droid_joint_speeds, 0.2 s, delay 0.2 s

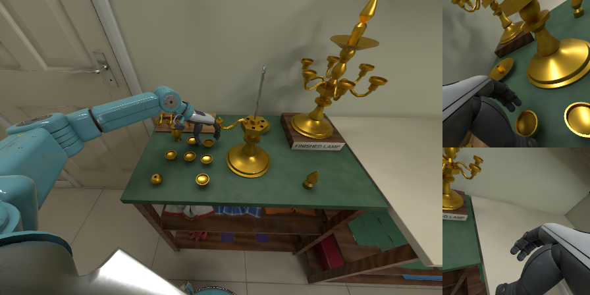R joints 126 76 -83 127 80 -95 75, 454 -332 295, 5 12 -99, 91 -41 0, 52, tips 15 13 124, 24 80 125, 6 80 125. L joints 69 58 -63 91 83 -52 -8, 577 285 44, -3 -8 -100, -82 58 -2, 57, tips 15 -11 125, 24 -83 126, 7 -83 125. Torso joints 234. Base. Camera 171 34 489, 63 30 -72, 43 -90 0

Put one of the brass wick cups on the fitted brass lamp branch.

[0.00, 0.00, 0.00, 0.00, 0.00, 0.00, 0.00, 0.46, 0.000, 0.000, 0.000, 0.000, 0.000, 0.000, 0.000, 0.000, 0.000, 0.00, 0.00, 0.00, -0.01, 0.00, 0.01, 0.00, 0.46, 0.000, 0.006, -0.001, 0.000, 0.013, 0.000, 0.000, 0.008, 0.000, 0.000, 0.000, 0.000, 0.00]
